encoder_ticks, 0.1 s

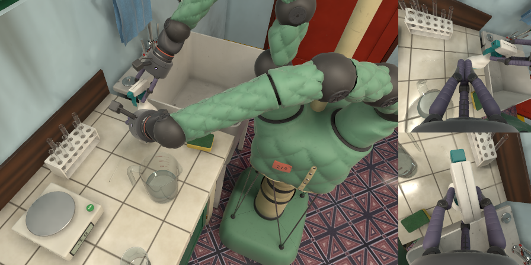R joints 72 -25 21 128 68 18 26, 230 -561 215, 49 -34 -80, 15 -87 47, 42. L joints -50 67 4 58 50 49 145, 368 -509 247, -33 -75 -57, -68 -23 70, 2. Torso joints 250. Camera 776 -122 865, -57 -24 -78, -40 92 1
2870,1764,2288,3506,2826,2255,2343,42,1476,2814,2099,2712,2615,2607,3699,2,250

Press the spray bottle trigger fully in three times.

2871,1760,2296,3503,2839,2258,2332,33,1476,2814,2098,2712,2614,2607,3700,0,250
